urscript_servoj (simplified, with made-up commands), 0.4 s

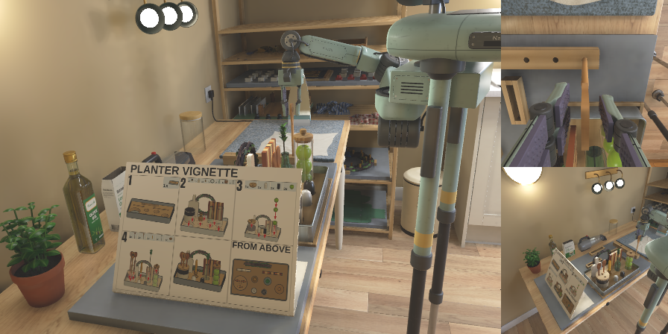R joints 73 105 -70 99 -66 105 -77, 659 -147 241, -3 8 -100, -94 -34 0, 30. Torso joints 617. Base. Camera -116 1152 625, 56 -74 -37, -81 -58 -7
servoj([1.2747, 1.8403, -1.2209, 1.7308, -1.1445, 1.8396, -1.3355])
rq_move(191)
set_torso([0.617])
set_base([0.000, 0.000, 0.0000])

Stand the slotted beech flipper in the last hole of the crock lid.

servoj([1.2763, 1.8382, -1.2218, 1.7347, -1.1465, 1.8371, -1.3340])
rq_move(255)
set_base([0.000, 0.000, 0.0001])
